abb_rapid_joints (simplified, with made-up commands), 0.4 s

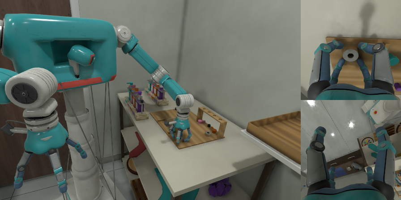R joints 68 46 -69 92 -100 86 148, 486 -202 214, 0 0 -100, 0 100 0, 126, tips 0 -73 123, 72 0 123, 0 72 123, -72 0 123. L joints 26 40 -33 79 48 -83 51, 448 366 23, 0 0 -100, -89 -46 0, 48, tips 0 30 123, 31 0 123, 0 -31 123, -31 0 123. Torso joints 581. Base. Camera 867 -232 542, -68 62 -40, 66 75 4
T_ROB_R: MoveAbsJ [68.0,46.2,-68.6,91.8,-100.0,85.8,148.0], v10, fine, tool0;
T_ROB_R: g_MoveTo 126.1;
T_ROB_R: Set_thumb [0.0,-72.6,123.2];
T_ROB_R: Set_index [72.4,0.0,123.3];
T_ROB_R: Set_middle [0.0,72.5,123.2];
T_ROB_R: Set_ring [-72.4,0.0,123.3];
T_ROB_L: MoveAbsJ [25.8,40.5,-33.2,78.9,48.1,-83.0,51.3], v10, fine, tool0;
T_ROB_L: g_MoveTo 47.9;
T_ROB_L: Set_thumb [0.0,30.5,123.0];
T_ROB_L: Set_index [31.0,0.0,123.4];
T_ROB_L: Set_middle [0.0,-30.8,123.3];
T_ROB_L: Set_ring [-30.9,0.0,123.3];
Set_torso [581.0];
Set_base [0.0,0.0,0.0];

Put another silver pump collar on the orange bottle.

T_ROB_R: Set_thumb [0.0,-72.5,123.2];
T_ROB_R: Set_index [72.3,0.0,123.3];
T_ROB_R: Set_middle [0.0,72.3,123.3];
T_ROB_R: Set_ring [-72.3,0.0,123.3];
T_ROB_L: MoveAbsJ [25.8,40.4,-33.2,78.6,48.0,-82.7,51.2], v10, fine, tool0;
T_ROB_L: g_MoveTo 39.8;
T_ROB_L: Set_thumb [0.0,26.0,123.0];
T_ROB_L: Set_index [25.5,0.0,123.4];
T_ROB_L: Set_middle [0.0,-25.8,123.3];
T_ROB_L: Set_ring [-26.4,0.0,123.3];
Set_base [0.1,0.0,0.0];
